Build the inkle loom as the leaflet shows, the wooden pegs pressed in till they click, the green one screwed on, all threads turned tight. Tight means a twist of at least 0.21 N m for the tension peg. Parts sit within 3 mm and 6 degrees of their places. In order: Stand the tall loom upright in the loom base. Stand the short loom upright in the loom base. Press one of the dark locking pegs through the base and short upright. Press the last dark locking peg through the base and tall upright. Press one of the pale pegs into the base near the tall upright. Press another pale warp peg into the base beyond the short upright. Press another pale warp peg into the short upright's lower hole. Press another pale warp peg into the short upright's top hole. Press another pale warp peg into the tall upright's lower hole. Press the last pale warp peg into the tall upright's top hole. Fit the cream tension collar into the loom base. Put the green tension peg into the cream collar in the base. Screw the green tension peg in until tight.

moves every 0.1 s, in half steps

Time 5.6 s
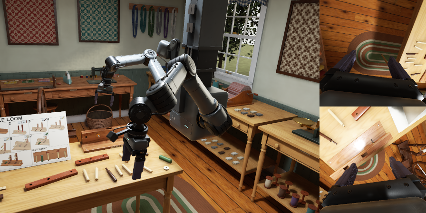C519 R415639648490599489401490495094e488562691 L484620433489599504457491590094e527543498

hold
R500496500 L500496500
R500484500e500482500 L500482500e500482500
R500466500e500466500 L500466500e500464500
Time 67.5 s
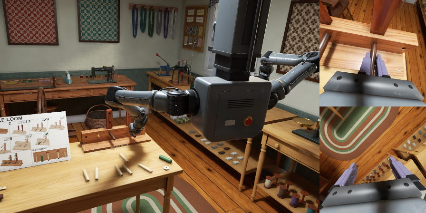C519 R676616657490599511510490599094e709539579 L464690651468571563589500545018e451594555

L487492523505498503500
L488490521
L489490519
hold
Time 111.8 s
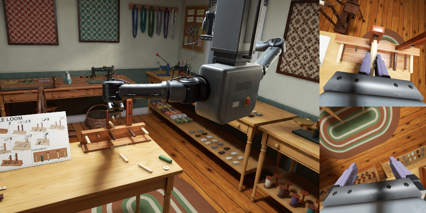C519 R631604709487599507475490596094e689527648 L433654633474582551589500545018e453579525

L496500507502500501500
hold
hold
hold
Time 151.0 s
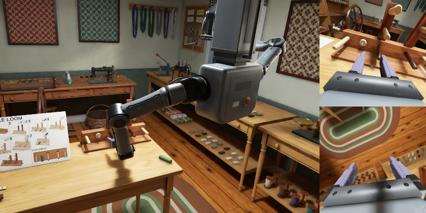C519 R631604709487599507475490596094e689527648 L438684612449523583585495553044e460605517

L601508476478492483500
L602508474477490480500
L602508474477490480500
L602508474479490481500
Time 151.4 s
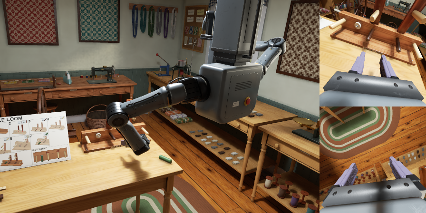C519 R631604709487599507475490596094e689527648 L461685606448544573580494560044e460603513

L602508474479490481500e503514520
L602508474477490480500
L602508474476490482500
L597508474479492484500
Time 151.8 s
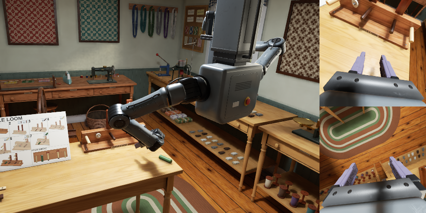C519 R631604709487599507475490596094e689527648 L483687600451563560574494567044e461608519

L573506481485494487500
L546504487489494491500
L535502490492494493500
L541504493493496492500e510512563
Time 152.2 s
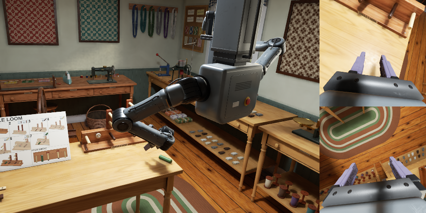C519 R631604709487599507475490596094e689527648 L496688597454573551570495571044e464615527

L543504492491498491500e502470616
L532502493491496492500e502458616
L527500492491496495500e500470566
L537502487490496494500e493472517
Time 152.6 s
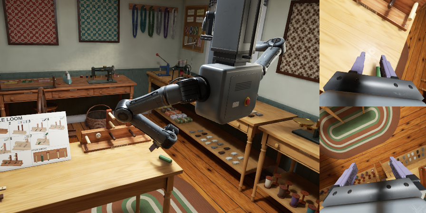C519 R631603710487599507475490596094e689527648 L505689595457578545568495573044e465609547

L537500487491496495500e492484498
L536500488492496493500e500508488
L550502484490494490500e509532480
L572504478485492487500e522554473
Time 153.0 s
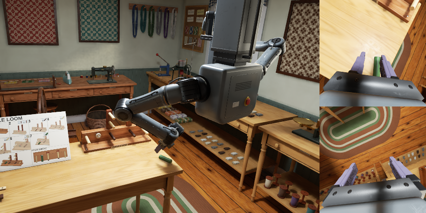C519 R631604709487599507475490596094e689527648 L514689592460583538565497576044e465610546

L584504476481492485500e533568470
L571504480485494487500e531560474
L545502489491496492500e522542480
L519500495e510520490
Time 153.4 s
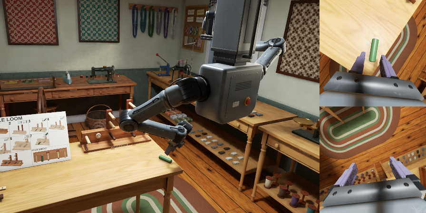C519 R631604709487599507475490596094e689527648 L528689588466590526561500579044e471622541

L505500498498500499500e502504497
Le501500498
hold
hold
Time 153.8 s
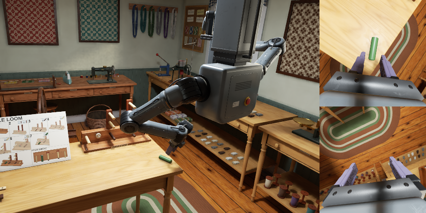C519 R631604709487599507475490596094e689527648 L529689587466591526561500579044e471623540

hold
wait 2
L496516503
L493536508501500498500
L491556511
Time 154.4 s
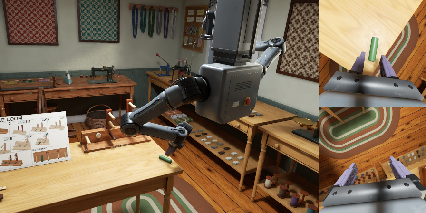C519 R631604709487599507475490596094e689527648 L528693588467591526561500579044e473625537

L488568514501500498500
L487556511
L489536508
L492518507
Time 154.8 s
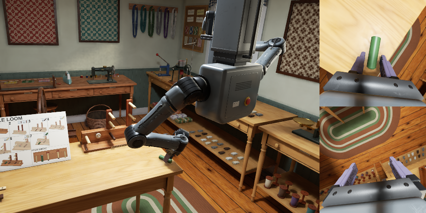C519 R631604709487599507475490596094e689527648 L526705591467591526561499579044e481635525

hold
hold
L499498502500500500460
L500500500500500500460
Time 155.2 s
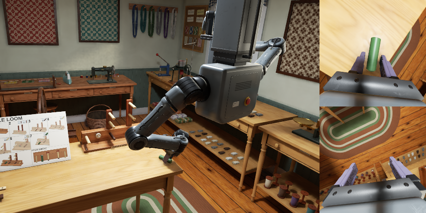C519 R631604709487599507475490596094e689527648 L525706591467591526561499579044e481636523

L501502498500500500460
hold
L500500500500498500465
hold
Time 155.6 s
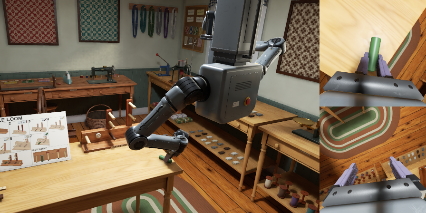C519 R631604709487599507475490596094e689527648 L525706591467591526561499579026e481636524

L500500500500500500500
hold
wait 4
Le496498491
Le496496479
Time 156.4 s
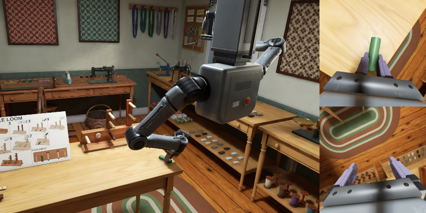C519 R631604709487599507475490596094e689527648 L525706591467591526561499580026e481636523

Le496494475
Le498496476
Le498498478
Le500498479
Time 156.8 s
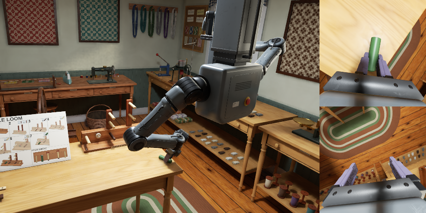C519 R631604709487599507475490596094e689527648 L525706591467591526561499580026e480635518

hold
Le503500483
hold
Le508504486
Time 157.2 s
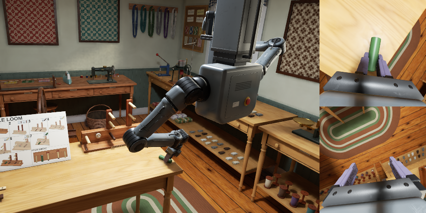C519 R631604709487599507475490596094e689527648 L525706591467591526561499580026e480635515

hold
Le510508490
L500500500
Le514512496
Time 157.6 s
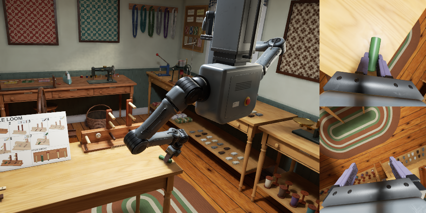C519 R631604709487599507475490596094e689527648 L525706591467591526561499580026e482636513

hold
Le518514501
L498490499
L495466502500502500500e538522462
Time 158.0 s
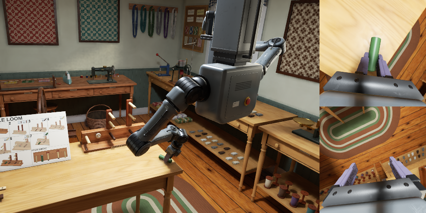C519 R631603710487599507475489596094e689527648 L525705591467591526561499579026e486638512

L473456503501504498500e538516441
L437464510502508497500e526500434
L404474520504510497500e522494437
L392484520505512498500e522498453
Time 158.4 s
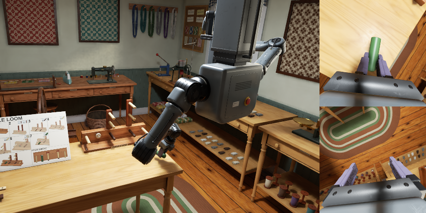C519 R631603709487599507475489596094e689527648 L513698593471591529565497576026e494640498

L390490521506514497500e504494477
L388490520505512496500e481484496
L389492518505512496500e466476504
L393494518505512496500e458472506
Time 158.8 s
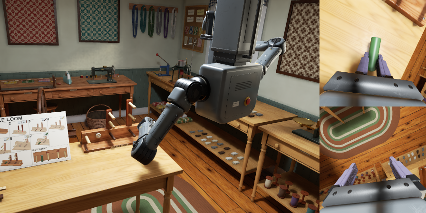C519 R631603709487599507475489596094e689527648 L489696597477591535572492569026e491638495

L393492518505512496500e458472509
L392492520505514496500e461472512
L393494518505514496500e465474517
L394492516505512496500e467476523
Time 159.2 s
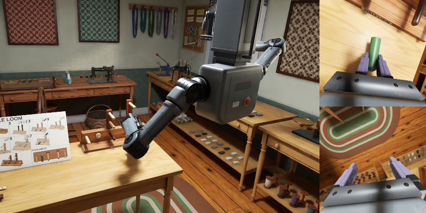C519 R631603709487599507475490596094e689527648 L465695601484590540578487561026e482632498

L396492517505512496500e470482529
L393492518504512497500
L393494518504512497500
L393492518505512496500
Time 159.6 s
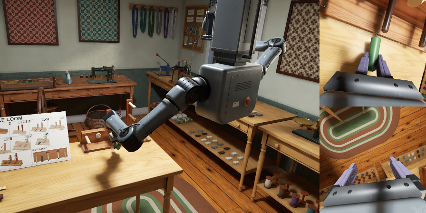C519 R631604709487599507475490596094e689527648 L441693605491590544583483552026e476627506

L400494519503512495500
L409494527502510497500
L426496534503508499500
L451498539
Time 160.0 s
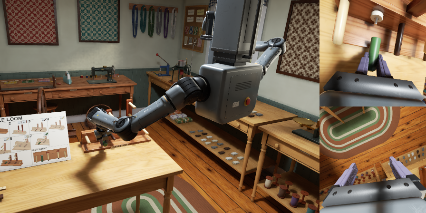C519 R631604709487599507475490596094e689527648 L422692612498588547587479545026e469622522

L472500533
hold
hold
L499500497
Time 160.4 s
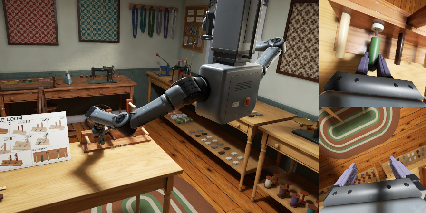C519 R631604709487599507475490596094e689527648 L418692616497588546587479545026e468620528

hold
hold
hold
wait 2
L497502505498500499500
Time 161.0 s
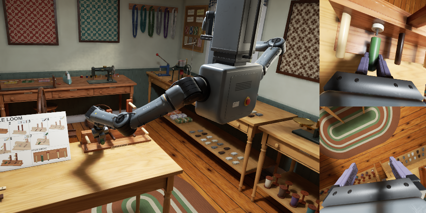C519 R631604709487599507475490596094e689527648 L418692616497589546587479545026e468620528

L495502509497502498500
L493500512
L494500510
L495500509
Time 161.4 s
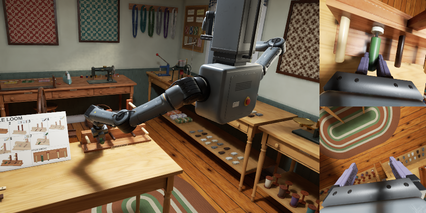C519 R631604709487599507475490596094e689527648 L417692618499589545587479544026e467619533

L494498510
L492498514502498501500
L490498517501498503500
L491500516495498513500
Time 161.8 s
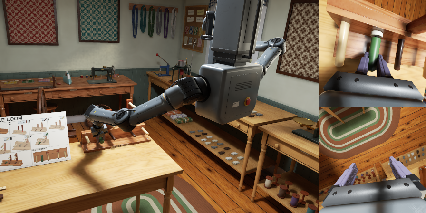C519 R631604709487599507475490596094e689527648 L416692620497589545587481545026e467618535

L497500505489500524500
L496500503487500527500
L496500503486500529500
L496500503486500529500
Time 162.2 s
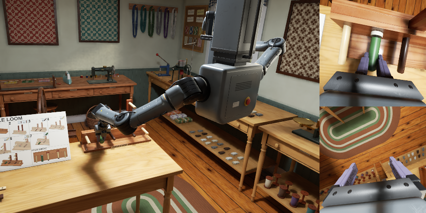C519 R631604709487599507475490596094e689527648 L416692620478591535589504546026e468620531

L497500501487500527500e508512491
L497500501493500517500
hold
L499500502
hold
L499500502500500500518
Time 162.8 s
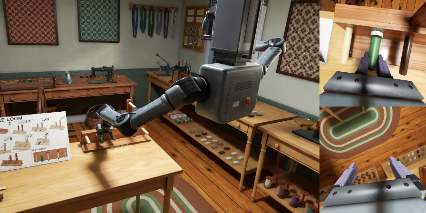C519 R631604709487599507475490596094e689527648 L416692620469590530588515545026e469622530

hold
hold
hold
hold
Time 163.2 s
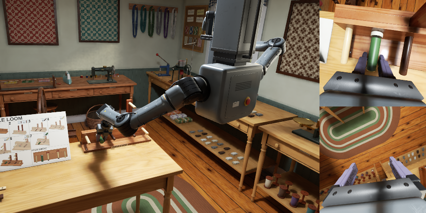C519 R631604709487599507475490596094e689527648 L415692620469590530588515545041e469622530

L500502500
hold
hold
hold
L500500500506502501494
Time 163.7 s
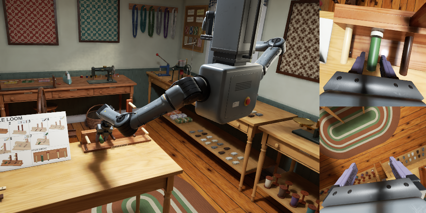C519 R631604709487599507475490596094e689527648 L415692620469590530588515545044e469622530

L500500500511502504500
L501502498521502507500
L500502500528502511500
L500502500531502510500
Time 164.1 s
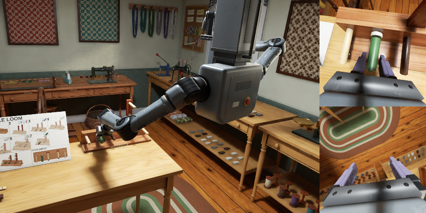C519 R631604709487599507475490596094e689527648 L415692620465583543588513546038e470623520

L502500501533502511500
L502498501534502512500
L501500498534504512500
L501500498533504511500
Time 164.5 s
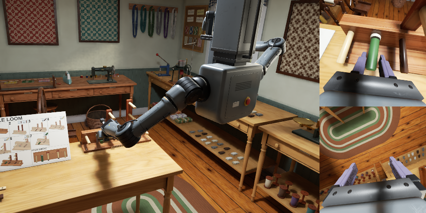C519 R631604709487599507475490596094e689527648 L416692620459566563588509547038e474626509

L501498498532502513500
L501498498533502514500
L501498498534502512500
L501496498533502511500
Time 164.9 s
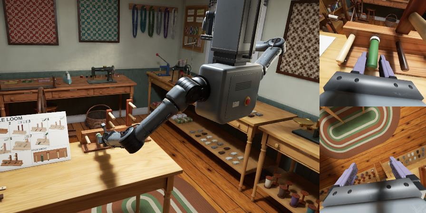C519 R631604709487599507475490596094e689527648 L416692620456545578588506547038e479630504

L502498497533502511500
L502498497533502511500
L502498497533502511500
L502496497532502513500
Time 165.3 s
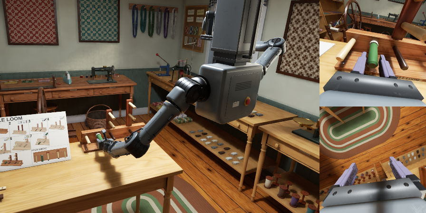C519 R631604709487599507475490596094e689527648 L416691619454520587589502546038e485636505

L503498495530502512500
L502498497523502508500
L501498498515502506500
L501498498508500502500
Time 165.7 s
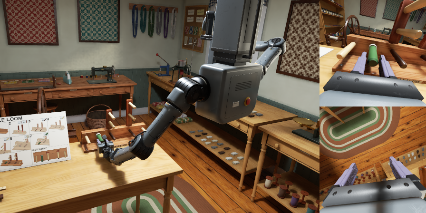C519 R631604709487599507475490596094e689527648 L417690618455501589589500545038e489641510

hold
L500500500500500500500
L499500502500500500493
hold
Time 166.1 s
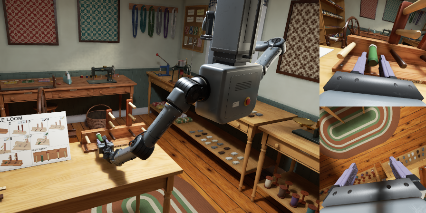C519 R631604709487599507475490596094e689527648 L417690618455500589589499545038e490641511

hold
hold
L500500500500500500493
hold
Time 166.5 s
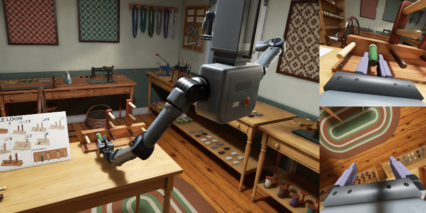C519 R631604709487599507475490596094e689527648 L417690618455500589589499545027e490641511

L500500500500500500493
hold
hold
hold
L500500500484500532500
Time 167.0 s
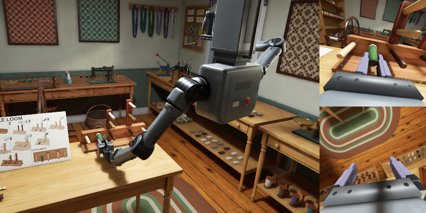C519 R631604709487599507475490596094e689527648 L417690618455500589589503545027e490641511

L500500500467500566500
L500500500461500577500
L500500500462502575500
L500500500461502574500e473480512
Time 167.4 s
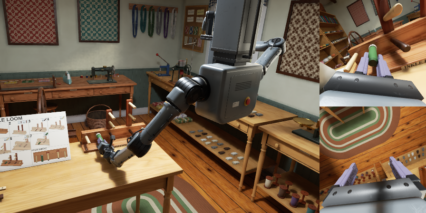C519 R631604709487599507475490596094e689527648 L417690618454500589570562536027e486639512

L500500500464500569510e467474518
L500500500478502543509
L500500500492502514500
hold
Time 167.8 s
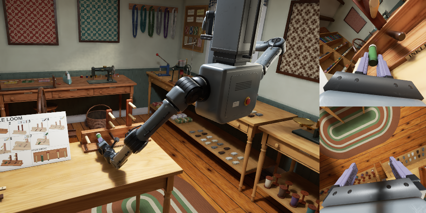C519 R631604709487599507475490596094e689527648 L417690618455500589550583526028e482636514

hold
hold
L500500500500500500500
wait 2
L500500500521500459500e496498500
